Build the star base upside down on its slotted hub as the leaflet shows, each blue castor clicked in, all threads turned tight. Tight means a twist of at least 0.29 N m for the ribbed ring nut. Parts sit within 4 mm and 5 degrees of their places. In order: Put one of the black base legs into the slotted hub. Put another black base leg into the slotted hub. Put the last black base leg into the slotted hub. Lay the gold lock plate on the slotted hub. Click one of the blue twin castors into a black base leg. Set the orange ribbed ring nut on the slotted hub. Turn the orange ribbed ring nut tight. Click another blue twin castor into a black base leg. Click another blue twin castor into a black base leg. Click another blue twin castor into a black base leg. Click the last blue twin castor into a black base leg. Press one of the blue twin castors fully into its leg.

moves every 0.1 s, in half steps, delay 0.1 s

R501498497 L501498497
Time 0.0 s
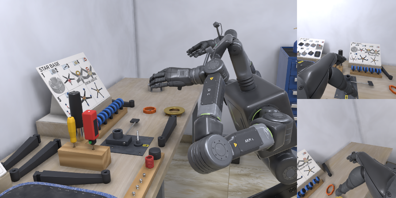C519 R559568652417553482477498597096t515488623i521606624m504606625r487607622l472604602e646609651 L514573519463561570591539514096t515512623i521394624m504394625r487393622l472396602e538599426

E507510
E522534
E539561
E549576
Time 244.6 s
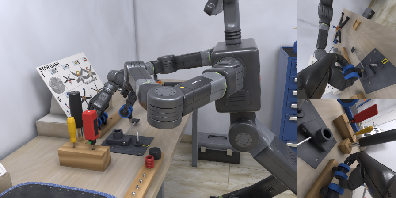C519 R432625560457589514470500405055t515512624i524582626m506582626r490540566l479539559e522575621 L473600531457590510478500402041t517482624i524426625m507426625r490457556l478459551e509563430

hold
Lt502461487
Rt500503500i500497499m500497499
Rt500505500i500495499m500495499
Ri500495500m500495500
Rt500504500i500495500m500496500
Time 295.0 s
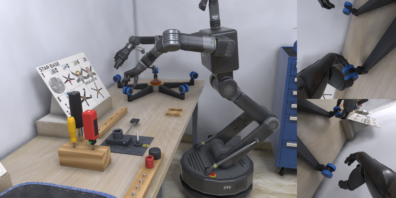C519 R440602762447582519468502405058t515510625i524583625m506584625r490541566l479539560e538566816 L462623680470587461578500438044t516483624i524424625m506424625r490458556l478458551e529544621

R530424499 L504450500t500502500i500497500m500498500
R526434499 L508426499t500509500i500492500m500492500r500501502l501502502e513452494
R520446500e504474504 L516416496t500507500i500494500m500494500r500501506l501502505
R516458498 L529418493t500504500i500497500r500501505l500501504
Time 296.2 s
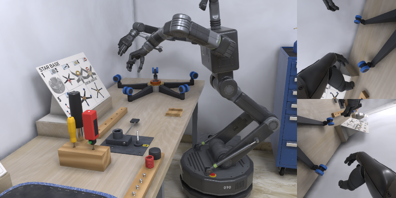C519 R448580762447582519468502405058t515510625i524583625m506584625r490541566l479539560e541557819 L474593678469587461578500438058t515490624i524417625m506416625r490459565l479461559e539525613

hold
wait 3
R502496496
hold
hold
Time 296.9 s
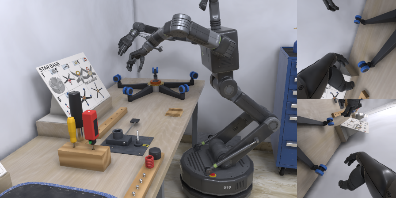C519 R449580762447582519468502405058t515510625i524583625m506584625r490541566l479539560e541557819 L474593678470587461578500438058t515490624i524417625m506416625r490460566l478461560e539525613

hold
hold
hold
hold
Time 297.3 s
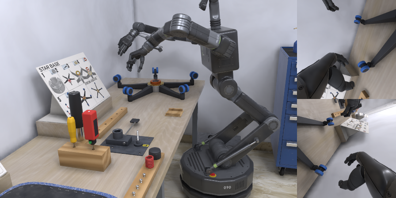C519 R448580761447582519468502405058t515510625i524583625m506584625r490541566l479539560e541557819 L474593678470587461578500438058t515490624i524417625m506416625r490460566l478461560e539525613

hold
hold
hold
hold
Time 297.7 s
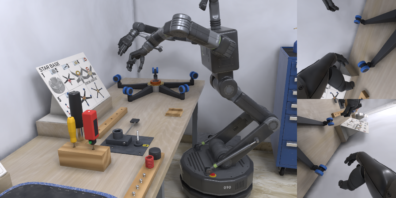C519 R448580761447582519468502405058t515510625i524583625m506584625r490541566l479539560e541557819 L474593678470587461578500438058t515490624i524417625m506416625r490460566l478461560e539525613

done
